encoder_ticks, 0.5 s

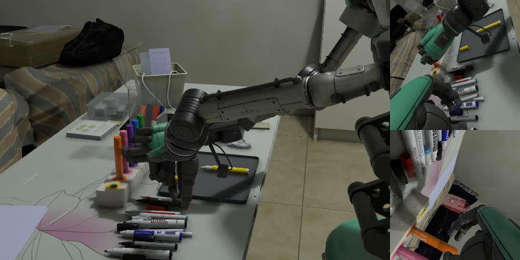R joints 54 0 -56 75 -51 -41 -6, 700 77 573, 88 -41 -23, 41 91 -1, 24, tips 15 27 125, 24 67 125, 7 66 125, -10 40 65, -21 39 59. L joints 100 76 -94 100 115 -45 -57, 555 292 575, 0 -1 -100, -45 89 -1, 25, tips 15 -27 125, 24 -66 125, 7 -66 125, -10 -40 66, -21 -39 59. Torso joints 36. Base. Camera 415 1120 1016, 13 -93 -35, -99 -14 0
2657,2049,1411,2903,1473,1576,1978,24,15,27,125,24,67,125,7,66,125,-10,40,65,-21,39,59,3189,2916,975,3186,3354,1541,1405,25,15,-27,125,24,-66,125,7,-66,125,-10,-40,66,-21,-39,59,36,0,0,2048

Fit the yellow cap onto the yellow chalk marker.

2694,2164,1454,3062,2090,1458,1687,25,15,26,124,24,67,125,7,66,125,-10,40,65,-21,39,59,3179,2838,959,3266,3248,1579,1508,25,15,-27,125,24,-67,126,6,-67,126,-10,-40,66,-21,-39,60,36,0,0,2048
